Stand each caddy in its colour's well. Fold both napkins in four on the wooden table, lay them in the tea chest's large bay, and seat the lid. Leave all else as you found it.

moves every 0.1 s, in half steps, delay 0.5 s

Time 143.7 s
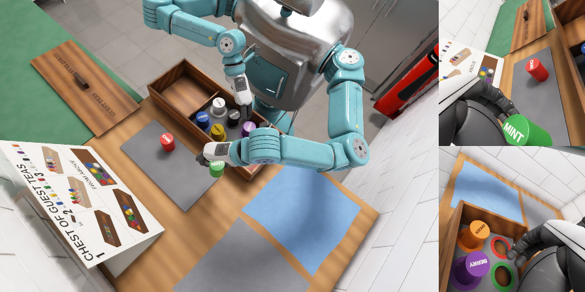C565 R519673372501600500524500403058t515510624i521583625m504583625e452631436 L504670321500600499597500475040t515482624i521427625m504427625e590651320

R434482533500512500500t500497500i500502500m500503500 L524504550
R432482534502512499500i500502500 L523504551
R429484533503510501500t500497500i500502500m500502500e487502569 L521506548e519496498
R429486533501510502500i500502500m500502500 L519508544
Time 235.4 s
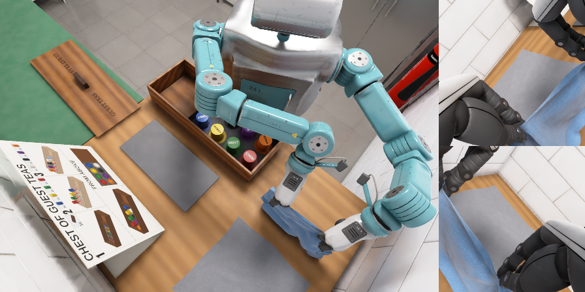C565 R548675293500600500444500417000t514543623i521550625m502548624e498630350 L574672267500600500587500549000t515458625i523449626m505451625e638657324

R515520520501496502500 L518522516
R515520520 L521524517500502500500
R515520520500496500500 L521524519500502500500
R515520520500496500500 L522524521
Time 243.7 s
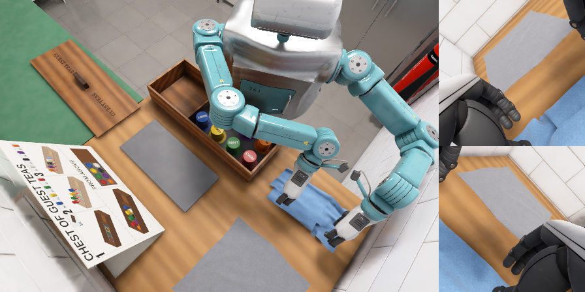C565 R559697301500600501436501423028t515525625i521568625m504569625e509646349 L590696274500600500567500574028t515475624i521431625m504432625e657669338

R500500500 L500500500
hold
hold
R500508500 L500508500
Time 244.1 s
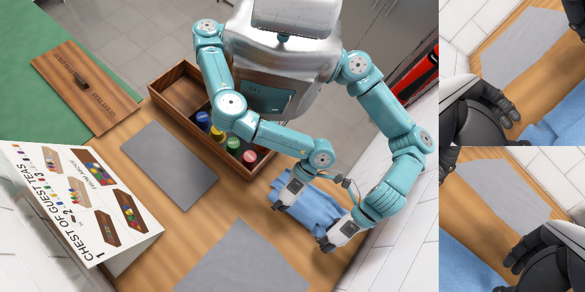C565 R558703298500600500433500426028t515525625i521568625m504569625e510649349 L588703271500600500568500574028t515475624i521431625m504432625e655671337

R500514500502502499500 L500516500
R501518497 L502522499
R501516497e503518503 L500520500
R502510499 L500512500499498498500
R500504500
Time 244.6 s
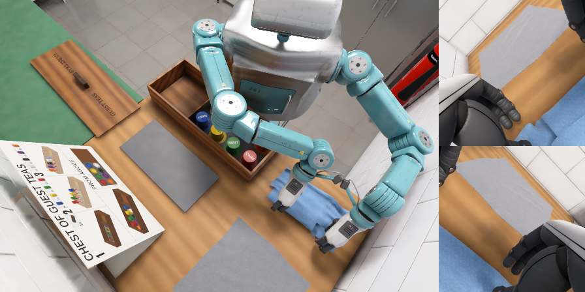C565 R558703298500600500433500426028t515525625i521568625m504569625e509649349 L587703271500600500568500574028t515475624i521431625m504432625e655671337

hold
hold
hold
L500502500
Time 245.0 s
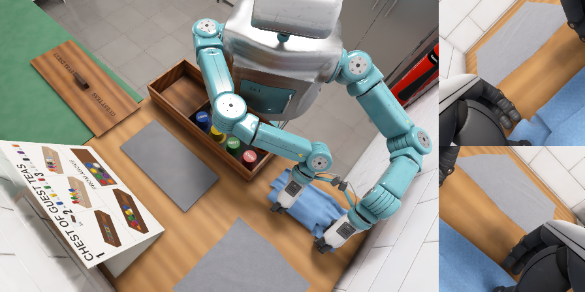C565 R558707298500600500433501426028t515525625i521568625m504569625e510652350 L588707271500600500567500574028t515475624i521431625m504432625e655672338

R500502500
R500504500 L500504500
R501506502 L500504500
L500504500
R500504500t500503500i500497500m500497500 L500504500t500498500i500502500m500503500
Rt500506500i500495500m500495500 Lt500496500i500504500m500505500
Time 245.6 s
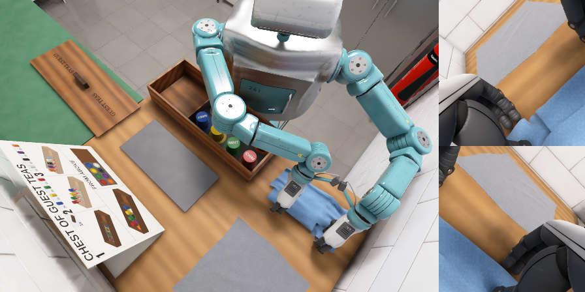C565 R558707297501600500433501426028t515525625i521568625m504569625e510653350 L588707271500600500567500574028t515475624i521431625m504432625e655673338

Ri500495500m500495500 Lt500496500m500505500
Rt500505500i500494500m500495500 Lt500496500i500504500m500505500
Rt500505500i500494500m500495500 Lt500496500i500504500m500505500
R500504500t500505500i500494500m500495500 L499504498t500496500i500504500m500505500
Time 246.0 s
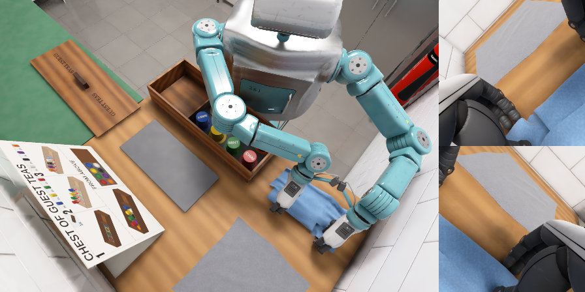C565 R558708298501600500433501426028t515525625i521568625m504569625e510653350 L588708271500600500567500574028t515475624i521431625m504432625e655673338

Rt500505500i500493500m500494500 Lt500495500i500504500m500505500
Rt500506500i500493500m500494500 Lt500495500i500504500m500505500
Rt500506500i500493500m500494500 Lt500494500i500504500m500505500
Rt500506500i500492499m500494500 Lt500493500i500505500m500505500
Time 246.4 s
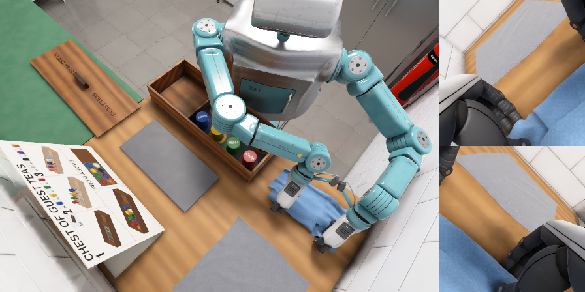C565 R558708298501600500433501426016t515531625i521563626m504563626e510653350 L588708271500600500567500574019t515471624i521436625m504438625e655673338

Rt500507500i500491498m500494500 Lt500493499i500505500m500505500
R500502500t500507499m500494499 Lt500492499i500505500m500506500
R500504500t501510497i499490497m501496498 L500504500t500492499i500505500m500506499
Rt503525489i498480492m501492495 Li500505500
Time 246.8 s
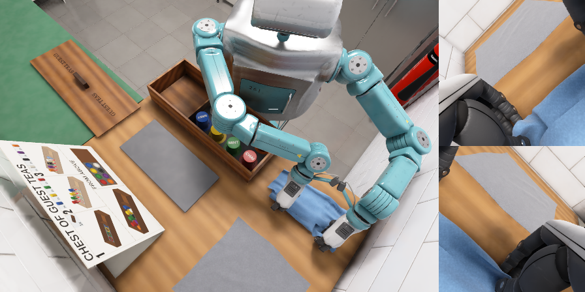C565 R558708298501600500433500426004t515537625i521556627m504556626e510653350 L588708271500600500567500574011t515469625i521441625m504444625e655673338

Rt505538479i496472485m501487492 Lt500493499i500506499
Rt506542476i497470484m501486492 Lt501490497i500507498m501504498
Lt502475490i498516493m501510495
Ri496471484 Lt505462480i497524487m502514492
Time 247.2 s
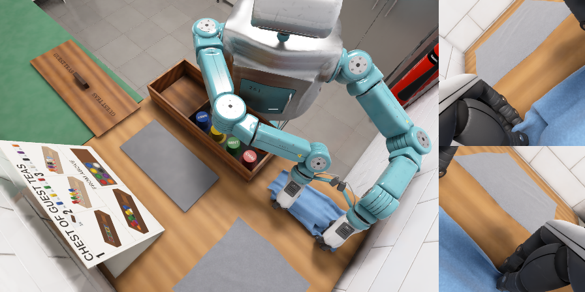C565 R558707298501600500433501426000t515540626i522553626m503550626e510653350 L588708271500600500567500574000t515463625i521446626m504450626e655673338

L499504498t506458477i498527485m502515491
hold
hold
Lm502515491
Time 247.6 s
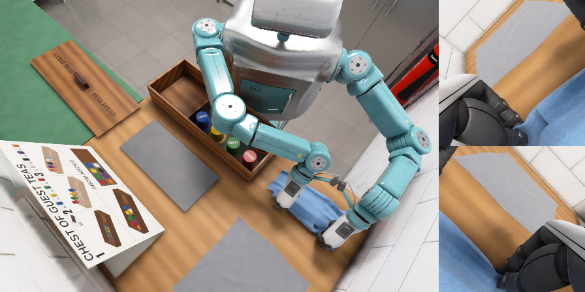C565 R558708298501600500433501426000t515540625i521550626m506550626e510653350 L588708271500600500567500574000t515462625i521449626m504451626e655673338

L500506500
hold
hold
hold
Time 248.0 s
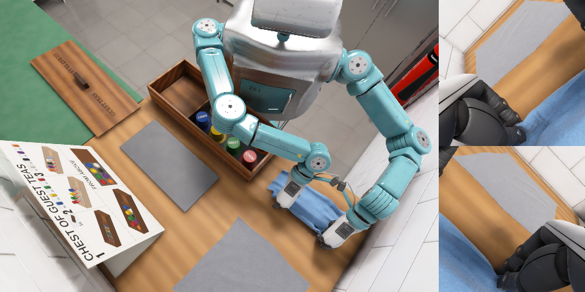C565 R558708298501600500433501426000t515541625i522550626m505549625e510653350 L587708271500600500567500574000t515458624i521451625m504452626e655673338

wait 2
R499492498 L499494498
R497480499 L499482498
R495466498 L498464495
R491456500500502504500 L495452493
R488450499 L494448492
R488452497 L496452491502500499500
R488464497 L496462491
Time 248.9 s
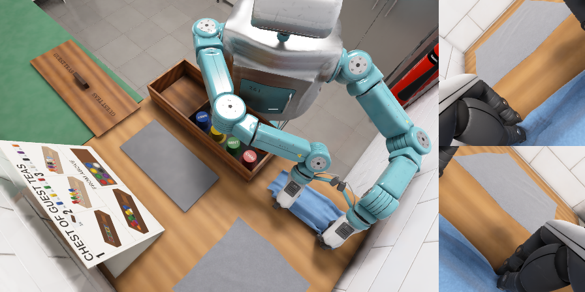C565 R558706297501600500433501426000t515541625i522550626m505549625e509652350 L587707271500600500567500574000t515458624i522451625m504452626e655672338

R491476500 L497474493
R494488501
R498496501
L502500499
